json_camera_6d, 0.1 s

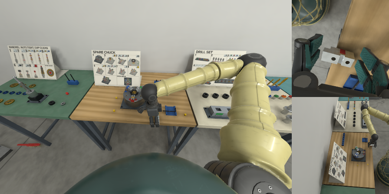R 58 141 621, 17 70 69, 6 -71 71, 79. Base. Head -15 45. Camera 1426, 0 -71 -71
{"arm": {"position": [0.058, 0.141, 0.621], "rotation": [-0.984, 0.079, 0.161, 0.059, -0.706, 0.706], "gripper": 0.079}, "base": [0.000, 0.000, 0.000], "head": [-0.261, 0.785]}

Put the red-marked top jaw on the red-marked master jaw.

{"arm": {"position": [0.058, 0.146, 0.625], "rotation": [-0.984, 0.078, 0.159, 0.058, -0.707, 0.705], "gripper": 0.079}, "base": [0.000, 0.000, 0.000], "head": [-0.259, 0.784]}
